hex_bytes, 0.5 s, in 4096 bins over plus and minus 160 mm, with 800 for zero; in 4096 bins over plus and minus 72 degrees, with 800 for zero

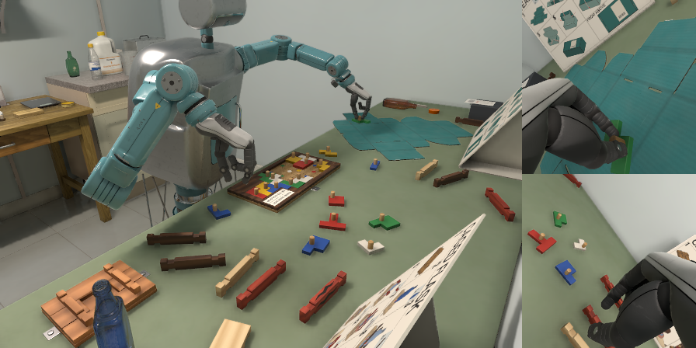R -59 335 686, 0 100 0, 95 0 -32, 12, tips 15 28 125, 15 65 126, 7 43 74. L 396 447 1460, 0 100 1, -97 0 25, 0, tips 16 -36 125, 16 -59 125, 7 -44 69. Base. Camera 1310, -1 43 90, 100 3 0

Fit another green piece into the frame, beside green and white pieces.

800800800800800800E05800800800800800800800800800D6EA868028047FD9DEFFF800800800800800800800800800800800800
